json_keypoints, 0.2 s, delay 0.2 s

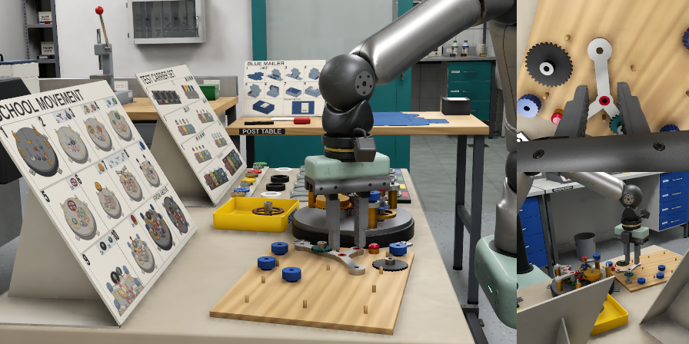R 403 400 46, 0 0 -100, 94 34 0, 27. Base. Camera 410 1383 337, 12 -97 -19, -99 -12 -2
{"arm": {"points": [403.7, 400.2, 165.8, 381.1, 391.7, 45.9, 425.6, 408.0, 45.7]}, "base": [0.0, 0.0, 0.000]}

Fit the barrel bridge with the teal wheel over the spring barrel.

{"arm": {"points": [403.7, 400.5, 144.1, 381.0, 391.9, 24.2, 425.5, 408.3, 24.0]}}
